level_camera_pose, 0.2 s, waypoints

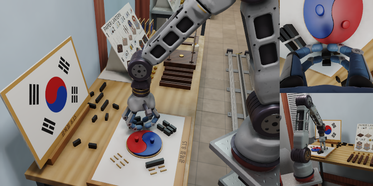R 6 635 712, 1 100 0, -95 0 -33, 9, tips 18 -16 129, 18 10 129, -18 18 131, -18 -19 131. Base. Camera 666, 0 57 82, 100 0 0
R501659428501600500405500467009t500500500i500500500m500500500r500500500 B500500500

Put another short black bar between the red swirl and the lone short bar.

R501658428501600500405500467027t500492502i500513502m500504499r500496500
